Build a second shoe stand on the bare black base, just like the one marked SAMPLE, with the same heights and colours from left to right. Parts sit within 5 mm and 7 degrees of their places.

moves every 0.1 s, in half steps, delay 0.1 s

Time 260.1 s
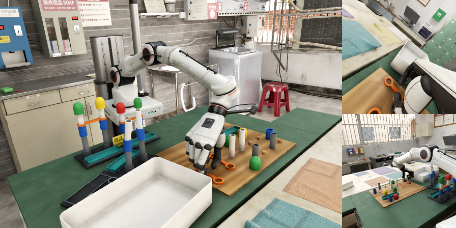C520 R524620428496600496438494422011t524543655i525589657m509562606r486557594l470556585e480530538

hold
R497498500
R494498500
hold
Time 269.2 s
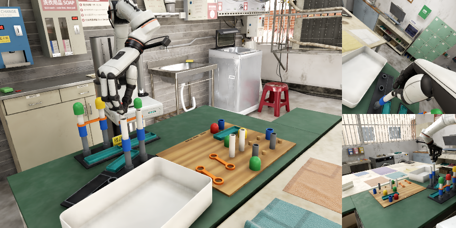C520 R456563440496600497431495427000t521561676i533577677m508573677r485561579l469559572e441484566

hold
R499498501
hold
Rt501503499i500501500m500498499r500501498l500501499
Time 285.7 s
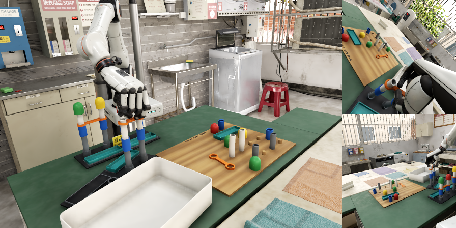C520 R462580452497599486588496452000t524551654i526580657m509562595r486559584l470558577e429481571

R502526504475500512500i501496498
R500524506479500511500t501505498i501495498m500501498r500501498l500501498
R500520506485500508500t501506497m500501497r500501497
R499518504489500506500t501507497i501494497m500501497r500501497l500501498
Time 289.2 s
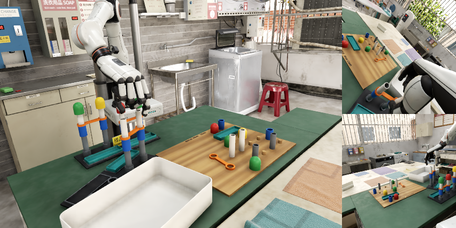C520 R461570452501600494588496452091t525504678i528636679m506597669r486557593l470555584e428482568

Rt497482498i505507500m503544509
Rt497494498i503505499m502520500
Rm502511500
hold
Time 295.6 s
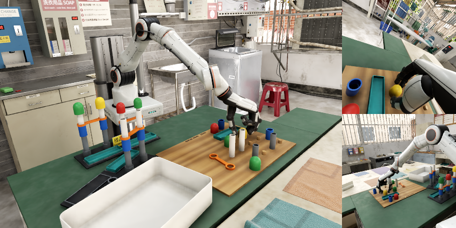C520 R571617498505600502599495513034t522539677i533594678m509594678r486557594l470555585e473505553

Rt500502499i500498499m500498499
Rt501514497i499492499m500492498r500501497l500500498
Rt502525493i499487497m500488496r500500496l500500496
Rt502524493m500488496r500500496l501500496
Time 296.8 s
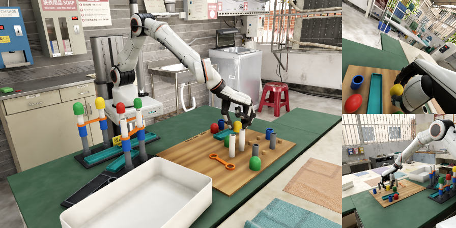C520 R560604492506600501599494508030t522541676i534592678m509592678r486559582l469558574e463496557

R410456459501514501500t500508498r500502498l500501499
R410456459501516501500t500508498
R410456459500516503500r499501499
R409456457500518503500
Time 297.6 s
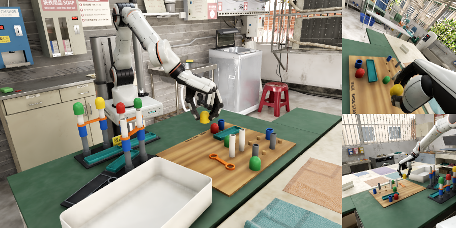C520 R523585474507600500598493483030t521540676i533592678m509592678r485561580l469559572e444485564

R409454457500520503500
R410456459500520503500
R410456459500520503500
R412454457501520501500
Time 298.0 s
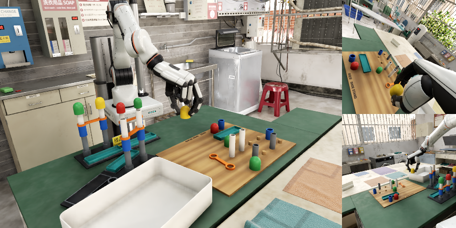C520 R503575465507600499594493468029t521541676i533592678m509591677r485561580l469559572e437483567

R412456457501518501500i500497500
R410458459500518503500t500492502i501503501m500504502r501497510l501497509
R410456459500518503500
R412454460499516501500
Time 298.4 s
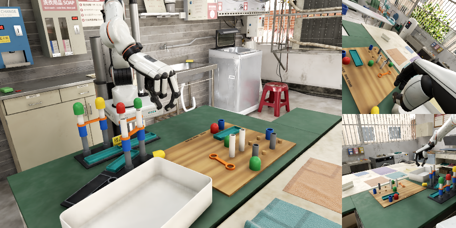C520 R484566456506600499589494455023t521545676i533590678m509589677r486558586l469557578e432482567

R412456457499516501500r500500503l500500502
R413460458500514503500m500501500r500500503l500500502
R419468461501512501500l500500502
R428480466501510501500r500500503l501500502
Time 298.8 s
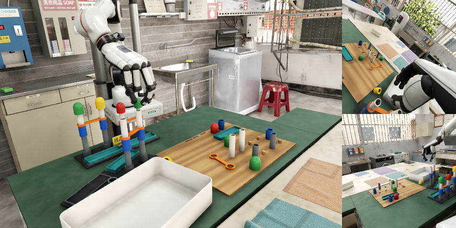C520 R465557446506600498583494445029t521541677i534591678m509591678r486558591l469556582e428483564

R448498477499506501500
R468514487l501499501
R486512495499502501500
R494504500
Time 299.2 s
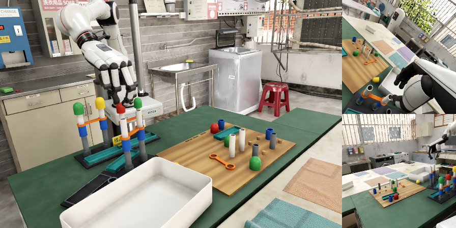C520 R455558441506600498581494442029t521541677i534591678m509592678r486558594l470556584e426485561

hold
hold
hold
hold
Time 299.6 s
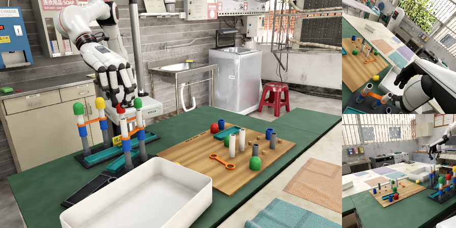C520 R455558441506600497581494441029t521541677i534591678m509592678r486557594l470555584e426485561

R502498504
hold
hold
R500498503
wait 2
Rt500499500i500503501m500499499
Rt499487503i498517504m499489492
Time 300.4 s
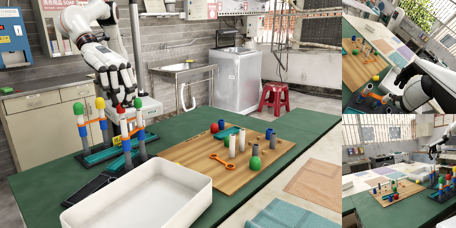C520 R455558442505600497581494442029t521541677i534592678m509592678r486557594l470555584e426484562

Rt499469503i496535503m498474467
Rt500453499i494545498m500473446
Rt501463497i493537495m500486445
Rt501475496i495519496m501497471
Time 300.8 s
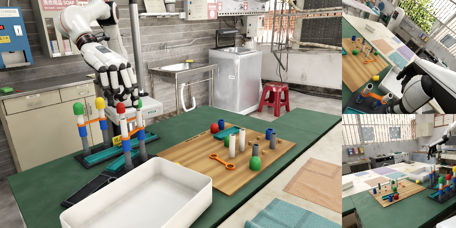C520 R455558442505600497581494441077t521501679i529636680m507562629r486557594l470555584e426484562

Ri494507498m501498490
Rm501500494
hold
R504490501500504500500t500507501i500496501m500502497
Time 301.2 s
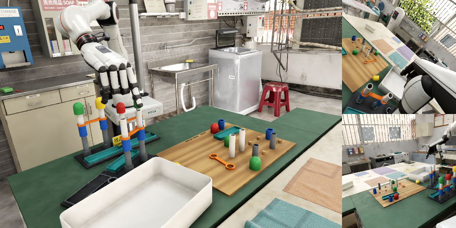C520 R455558442505600497581494441098t521485675i522647677m509561607r486557594l470555584e426484562

R514476502500514500500t500512501i500490501
R524472503501522501500t500516501i500489501
R528482502503526500500t500513500i500490499
R528494502501526499500t500513500i500490499
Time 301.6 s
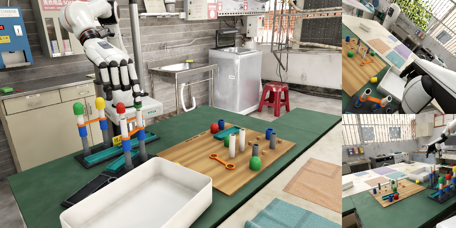C520 R459554442505600498573495432077t522500677i522634679m509562606r486557594l470555584e428483565

R526498502500528500500t500513500i500489500
R526500502500528500500t500513500i500487500
R524502500500528500500t500511500i500487500
R520504502500530500500t500510500i500488500
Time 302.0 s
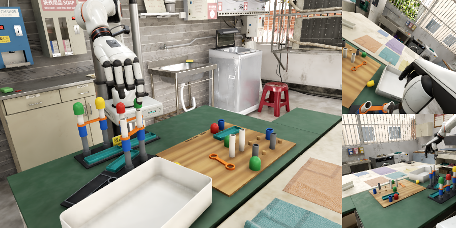C520 R465554441505600499557496418052t522516677i522618678m509562606r486557594l470555584e430481570

R520502502500530500500t500509500i500489500
R520502502500530500500t500501500i500496500m500500499
R518504501501532501500t501512498i501487498m500500496r500500497l500501498
R517504502501532501500t500502500i500498500m500499500r499500500l500500501
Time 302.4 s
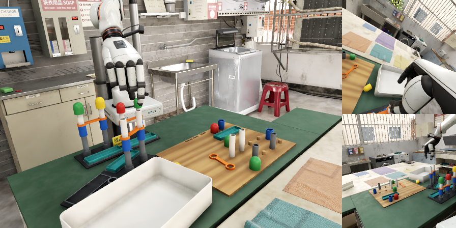C520 R469556441505600499537497407038t522525677i522607678m509562605r486557594l470555584e433480573

R517504502499532501500t500506499i500494499m500499500r499500500l501500500
R519504503499532501500t499497501i499504501m500500502r500500502l500500501
R518504501501532501500
R517506502501534501500
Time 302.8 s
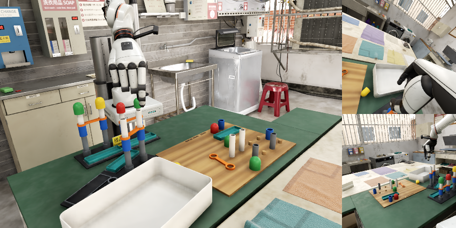C520 R473557441504600499512498401032t521529676i522603678m509561605r486557594l470556584e435480573

R516508501501534501500
R516506501501534501500
R516508501503534500500
R514510502501534499500
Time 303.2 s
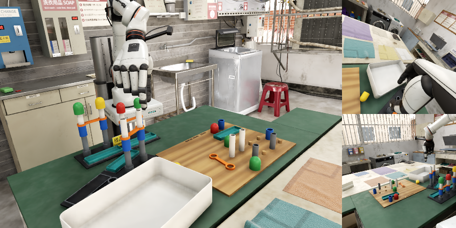C520 R476559440504600499486500401034t521528677i522605678m509562605r486557594l470556585e439481571

R514510502500534497500
R514508502500534494500
R514510502498534493500
R511512502495534490500
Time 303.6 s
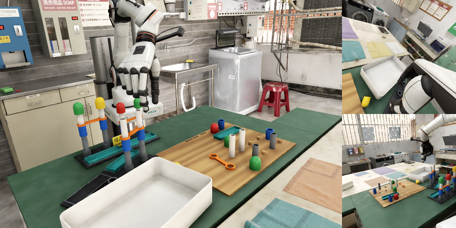C520 R480561440507600497461500408034t521528677i522605678m509562605r486557594l470556585e442483569

R513514504495534487500
R513514504495534487500
R513514504492534488500
R514516505490534488500
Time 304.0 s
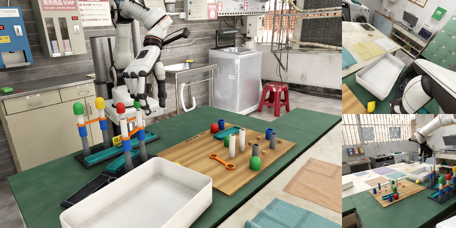C520 R483564440514598490439501421034t521528677i522605678m509562605r486557594l470556585e445484568

R513520507490534488500
R514522505490532488500
R513522504487532488500
R514524505485532489500
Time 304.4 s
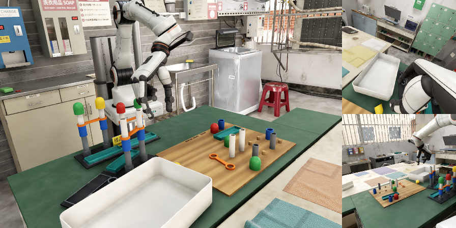C520 R487568440519595477421501439034t521528677i522605678m509562605r486557594l470556585e448484567

R516528506484532491500
R519532506484532491500
R519536506484532494500
R519542503484530494500
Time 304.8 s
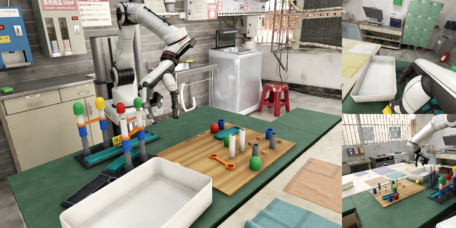C520 R491575440518590461408501460034t521528677i522605678m509562605r486557594l470556585e453487565

R520550505484528494500
R520560505486528495500
R519570503486528498500
R516576504486526498500
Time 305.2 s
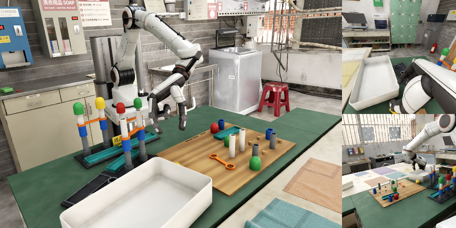C520 R495586440511584447402501481034t521528677i522605678m509562605r486557594l470556585e462494559

R513578504487526499500
R509568502490522499500
R507562501492514500500
R503550503494508500500
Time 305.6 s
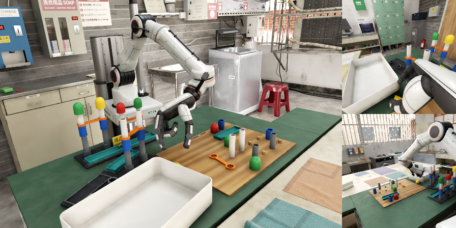C520 R497602440501579438400500499034t521528677i522605678m509562605r486557594l470556585e471504552

R500540503497502500500
R499524501499500499500
R499510501
hold
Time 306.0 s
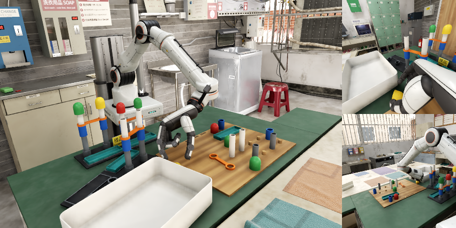C520 R497610440499577436400500501034t521528677i522605678m509562605r486557594l470556585e473507550

hold
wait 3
R496498499
hold
hold
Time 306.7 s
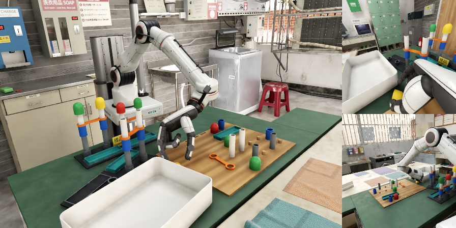C520 R497610440499577437400500501034t521528677i522605678m509562605r486557594l470556585e473507550

hold
R499514501499500501500
R500528500499502501500
R500534500
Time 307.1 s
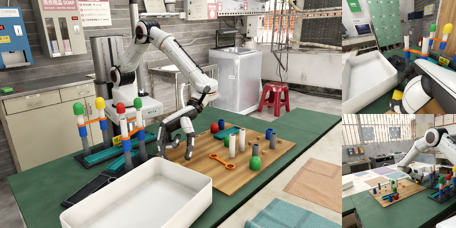C520 R497612440499577437400499501034t521528677i522605678m509562605r486557594l470556585e474509549

R499528501500500500500
R497528503
R499524501
R497514500
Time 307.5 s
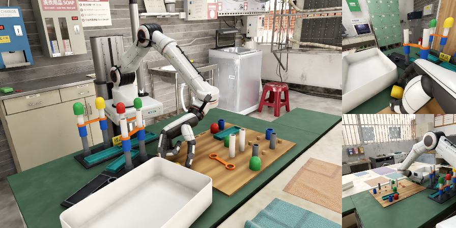C520 R497619440498577436400499502034t521528677i522605678m509562605r486557594l470556585e476512547

hold
hold
hold
Rt500506500i500494500
Rt500512500i500488500
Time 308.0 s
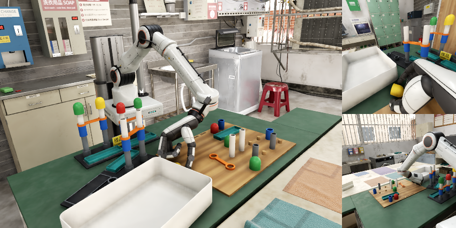C520 R497619440499577436400500501034t522528677i522605678m509562605r486557594l470556585e476512547

Rt500502500i500498500
Rt499510498i500491498m500500498r500500498l501500499
Rt500521495i502481495m500500496r500500496l501500496
Rt501532491i504471491m500500495r500500496
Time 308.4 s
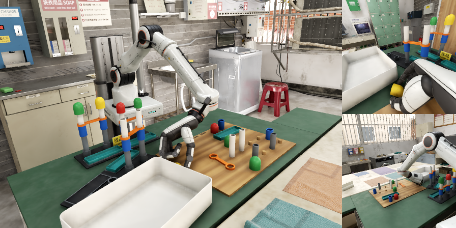C520 R497620440499577436400499501019t523538676i522595677m509562604r486557593l470556584e476512547

Rt501528491i504472490m500500495r500500496l501501496
Rt501525492i503475492m500500496r500500496l501501496
R499490501t500519495i502481495m500500496r500500496
R499472504501498501500t500520494i503479494m500500496r500501496l500501497
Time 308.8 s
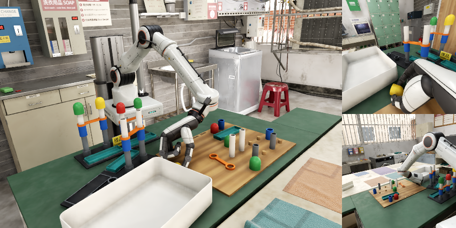C520 R497620440498577437400499501015t523541676i521593677m509562598r486557587l470557578e476512547

R500460511503494508500m500500496r500501496l500501497
R501462520509486517500t502521494m500500496r499501496l500501497
R502474524512482522500t502523493i504477493m500501496r499501496l500501497
R501482523512480525500t502525493i504475492m500501497
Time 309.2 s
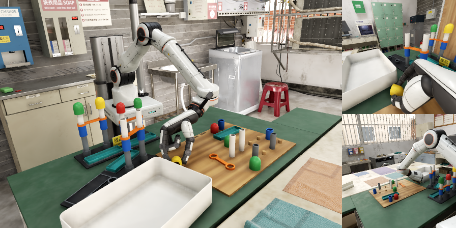C520 R498613443497580441401491493015t522541676i521593677m509562592r486558582l470558574e475508551

R501490520511478526500t502524493i504476492m500502498r500502498l500501498
R501492520513478528500
R502492521513478528500t502523493i504477493m500501499r500502499
R504492520512478525500
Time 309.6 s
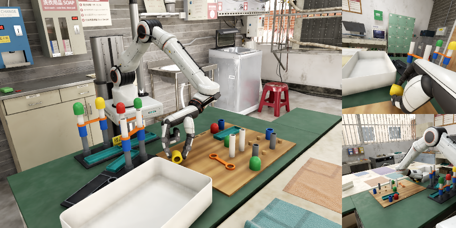C520 R498611448489585448407473475016t522541676i522593677m509564589r486560580l469559572e475506554

R501496517512480525500
R501496517514478526500
R502496518514478526500
R504496517512478525500
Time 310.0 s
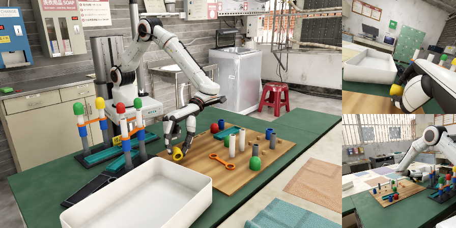C520 R498610452481587455419460457016t522541676i523593677m509564589r486561580l469559572e476504556

R502496515512480525500
R502496515512480525500
R502498515512478525500
R501500517512478525500
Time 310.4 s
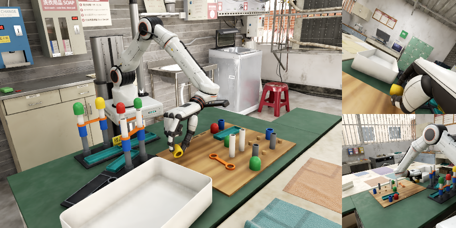C520 R499610455471587460437451440016t522541676i523593677m509564589r486561580l469559572e476503558

R502498515512478525500
R502498515512478525500
R502498515512478525500
R501498517512478525500
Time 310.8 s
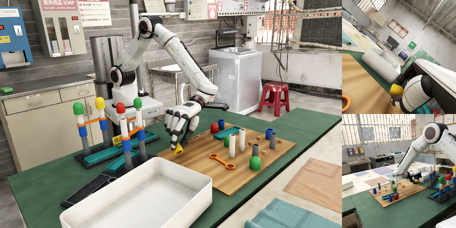C520 R499610459460584463458448426016t522541676i523593677m509564589r486561580l469559572e476502560

R502498515512478525500
R502500515512478525500
R502500518512478525500
R501500520514480523500
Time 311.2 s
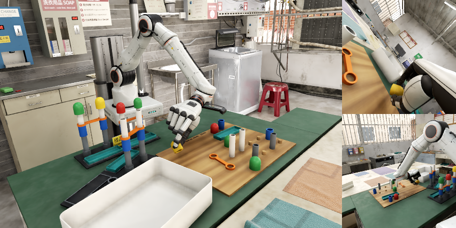C520 R499610462450579464482450415016t522541676i523593677m509564589r486561580l469559572e476500563

R502500518514480523500
R501502517514478526500
R499502518514478526500
R502500518514478523500
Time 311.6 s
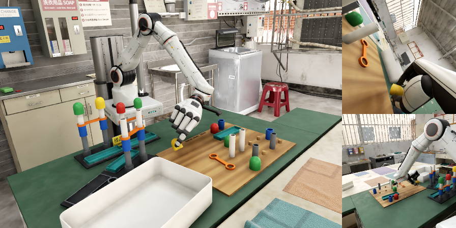C520 R500610466441572463505458409016t522541676i523593677m509564589r486561580l469559572e475498565

R501500520514478523500
R501502520512478525500
R499504521512478525500
R501504523515478525500t503523493
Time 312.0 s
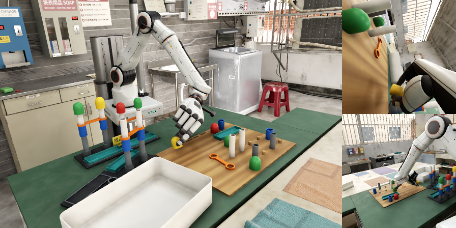C520 R500610470435564460528471409016t522541676i523593677m509564589r486561580l469559572e474496567

R500504524515478525500
R501506525514478523500
R500508524512480522500
R500510524511482521500
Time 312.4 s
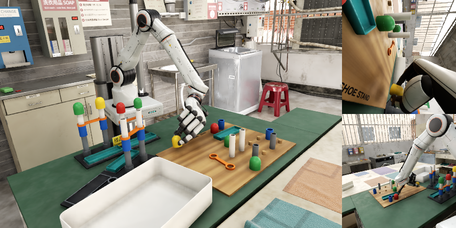C520 R501611475430556455547488413016t524541676i523593677m509564589r486561580l469559572e473494570

R499514521511484518500
R499520518508488512500
R498518511505494507500
R497508506503498503500
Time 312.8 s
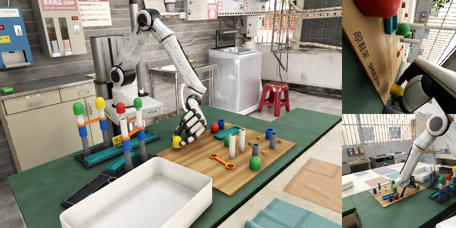C520 R501615479429550451557500418016t524541676i523593677m509564589r486561580l469559572e474495571

hold
hold
R499498499504500498500
R497498497510500498500
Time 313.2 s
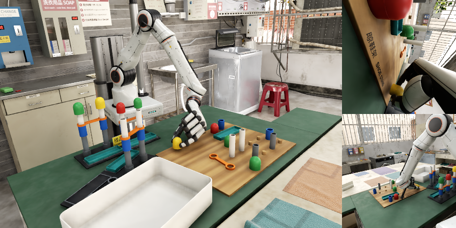C520 R501616479429550451557502418016t524541676i523593677m509564589r486561580l469559572e474494571

R497498497511500497500
R497498497511500497500
R497502497
R497504500504500498500
